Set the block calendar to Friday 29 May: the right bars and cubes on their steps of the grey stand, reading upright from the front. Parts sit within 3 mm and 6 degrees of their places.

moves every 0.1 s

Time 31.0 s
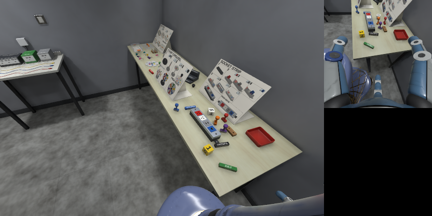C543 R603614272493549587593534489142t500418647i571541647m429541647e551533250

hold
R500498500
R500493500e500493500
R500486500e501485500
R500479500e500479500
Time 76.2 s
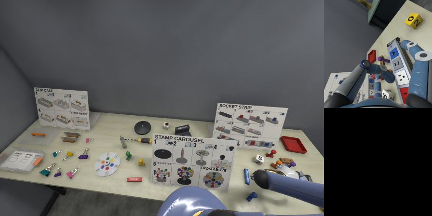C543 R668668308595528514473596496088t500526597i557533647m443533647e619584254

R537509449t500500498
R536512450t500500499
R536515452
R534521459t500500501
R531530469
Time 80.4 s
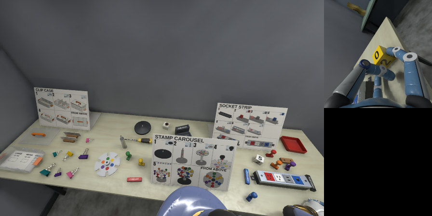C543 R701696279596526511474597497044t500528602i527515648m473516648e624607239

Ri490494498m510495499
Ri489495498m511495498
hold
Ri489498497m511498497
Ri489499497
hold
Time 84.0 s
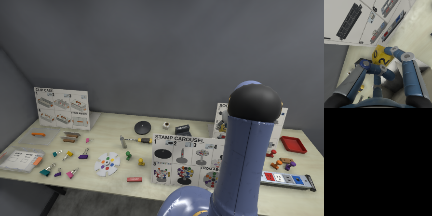C543 R591653376507597524488525404040t500528602i525511649m474512649e549548303

R443502524489488505500
R441503522488487505500
R441506521488487504500
R442511521488487502500
R443517520487488501500
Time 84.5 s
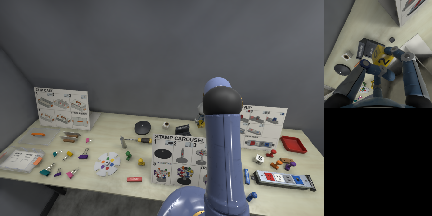C543 R563656386498600505508505400040t500528602i525511649m474512649e539557314

R451529517485489499500
R462543514483490497500
R477551508484492496500
R489552503488495495500
R497543499493497496500
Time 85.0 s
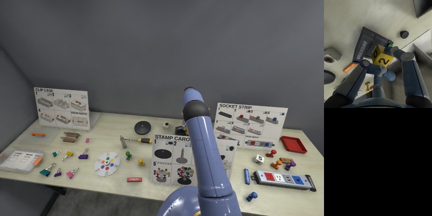C543 R546680391506597475523474406040t500528602i525511649m474512649e531584332

R500531498
R501517498500500500500
R501506499
hold
hold
hold
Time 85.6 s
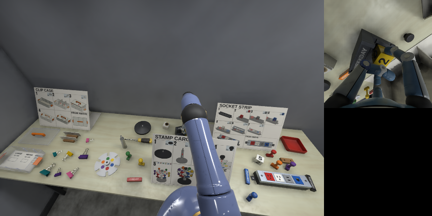C543 R546687390507596474523473406040t500528602i525511649m474512649e531590334

hold
R499499499500500499500
R497498498501501499500
R497500499501501499500
R499502500
R500504500
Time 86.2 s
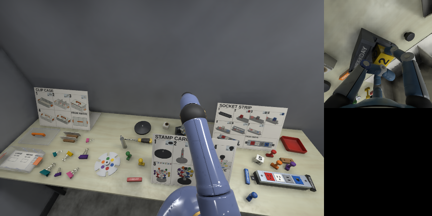C543 R546687390508597475522474406040t500528602i525511649m474512649e530589334

R500504500
R501504500
R502503501
R502501503
R501500503
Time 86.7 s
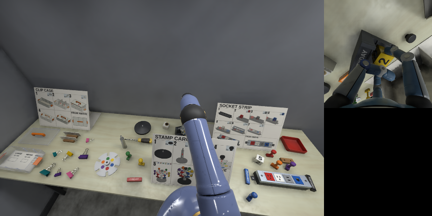C543 R546689391508596475522474406040t500528602i525511649m474512649e530591334

R501500502503500500500
R501500500505500501500
R501500498505499501500
R501501498504499501500
R500501499503500501500
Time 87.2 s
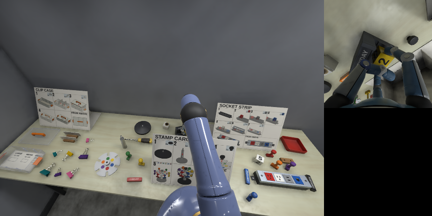C543 R546689391507598481523480405040t500528602i525512649m473512649e530586333

hold
hold
R500500500i509505500m492504500
Rm490505500
Ri508505499m490505500
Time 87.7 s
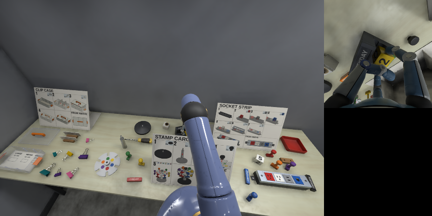C543 R546689391506598483523482404048t500528602i529515649m469515649e530585332

Ri508505499m494505499
Ri503504499m499503499
Rm502501498
Ri499501499m502500499
hold
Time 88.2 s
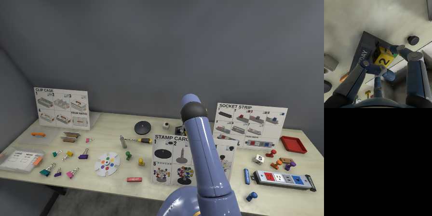C543 R546689391506598483523482404056t500528602i535520647m465519647e530586332

hold
R500489501
R500476501
R500460501500502498500e501480491
R502449501501505497500
